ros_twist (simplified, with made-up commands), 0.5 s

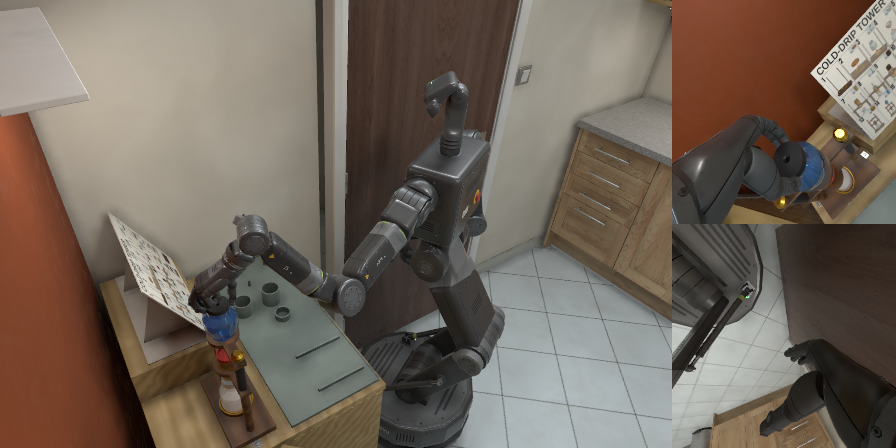R 91 -196 717, -81 -41 -42, 54 -26 -80, 96, tips 15 -12 123, 21 106 124, 4 106 125, -13 107 122, -28 104 102. L 261 750 1198, 0 0 -100, -66 -75 0, 50, tips 15 -13 124, 24 -78 125, 7 -77 125, -10 -43 56, -22 -42 51. Base. Camera -422 1314 2055, 42 -68 -59, -85 -53 0

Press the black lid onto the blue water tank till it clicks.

right_twist: {linear: {x: 0.000, y: 0.000, z: 0.000}, angular: {x: 0.00, y: 0.00, z: 0.00}}
right_gripper: {position: 0.096}
right_thumb: {thumb_x: 0.000, thumb_y: 0.000, thumb_z: 0.000}
right_index: {index_x: 0.000, index_y: 0.000, index_z: 0.000}
right_middle: {middle_x: 0.000, middle_y: 0.000, middle_z: 0.000}
right_ring: {ring_x: 0.000, ring_y: 0.000, ring_z: 0.000}
right_little: {little_x: 0.000, little_y: 0.000, little_z: 0.000}
left_twist: {linear: {x: 0.000, y: 0.001, z: -0.002}, angular: {x: 0.00, y: 0.00, z: 0.00}}
left_gripper: {position: 0.054}
left_thumb: {thumb_x: -0.005, thumb_y: 0.071, thumb_z: 0.016}
left_index: {index_x: 0.005, index_y: -0.036, index_z: 0.005}
left_middle: {middle_x: 0.001, middle_y: -0.040, middle_z: 0.010}
left_ring: {ring_x: 0.000, ring_y: 0.000, ring_z: 0.000}
left_little: {little_x: 0.000, little_y: 0.000, little_z: 0.000}
cmd_vel: {linear: {x: 0.000, y: 0.000}, angular: {z: 0.000}}
